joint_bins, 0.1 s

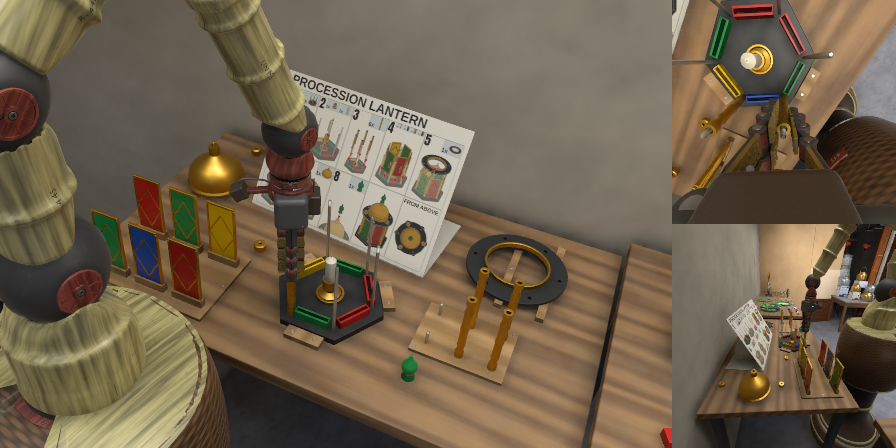R joints 7 -3 42 115 -1 25 44, 409 -47 131, 0 -1 -100, -77 -64 0, 13. Torso joints 244. Base. Camera -234 -559 929, 64 42 -65, 58 -81 4

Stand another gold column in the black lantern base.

128 128 128 128 128 128 128 61 128 128 128 128
